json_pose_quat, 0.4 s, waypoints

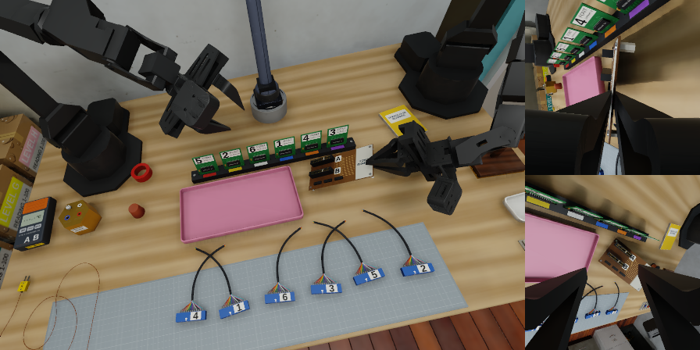R 209 -90 212, -4 57 -82, -42 74 53, 42. L 296 160 93, -36 -73 -58, 19 55 -81, 2. Camera 576 -63 573, -54 1 -84, 18 98 -11
{"right": {"position": [0.209, -0.090, 0.212], "rotation": [0.046, -0.210, 0.931, 0.294], "gripper": 0.042}, "left": {"position": [0.296, 0.160, 0.093], "rotation": [0.120, -0.168, -0.873, 0.441], "gripper": 0.002}}

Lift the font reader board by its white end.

{"right": {"position": [0.200, -0.073, 0.202], "rotation": [0.101, -0.504, 0.825, 0.236]}, "left": {"position": [0.280, 0.123, 0.122], "rotation": [0.106, -0.167, -0.932, 0.305], "gripper": 0.000}}
